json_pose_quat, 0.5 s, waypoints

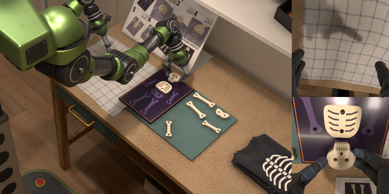R 708 -171 854, 0 -1 -100, -13 99 -1, 45, tips 0 -31 145, 12 31 147, -12 31 147. L 540 139 913, -1 0 -100, 9 -100 0, 126, tips 0 75 145, 12 -74 147, -12 -74 147. Base. Camera -475 -984 2248, 53 43 -73, 69 -72 7
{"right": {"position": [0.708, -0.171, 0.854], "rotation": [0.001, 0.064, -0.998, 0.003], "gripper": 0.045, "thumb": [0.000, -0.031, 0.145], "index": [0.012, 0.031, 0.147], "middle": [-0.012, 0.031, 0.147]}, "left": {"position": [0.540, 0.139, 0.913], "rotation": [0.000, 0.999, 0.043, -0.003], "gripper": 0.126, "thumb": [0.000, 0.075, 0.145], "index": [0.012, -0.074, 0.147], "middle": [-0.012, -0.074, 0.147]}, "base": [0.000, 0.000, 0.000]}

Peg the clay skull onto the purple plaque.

{"right": {"position": [0.708, -0.172, 0.840], "rotation": [0.000, 0.062, -0.998, 0.002], "gripper": 0.030, "thumb": [0.000, -0.019, 0.142], "index": [0.012, 0.020, 0.145], "middle": [-0.012, 0.020, 0.145]}, "left": {"position": [0.541, 0.139, 0.913], "rotation": [0.000, 0.999, 0.038, -0.003]}}
